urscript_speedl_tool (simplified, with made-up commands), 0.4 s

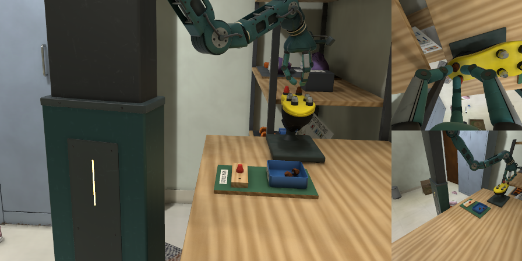R 337 173 1321, 9 99 5, -77 11 -63, 19, tips 0 -18 152, 15 9 152, -15 9 153. Base. Camera 1207, 0 25 97, 100 -1 0

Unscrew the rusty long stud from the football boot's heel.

speedl(in_tool([-0.009, -0.001, 0.041, -0.01, -0.02, 0.02]), a=5)
rq_move(223)
set_thumb([0.000, 0.000, 0.000])
set_index([0.000, 0.000, 0.000])
set_middle([0.000, 0.000, 0.000])
set_base([0.000, 0.000, 0.000])
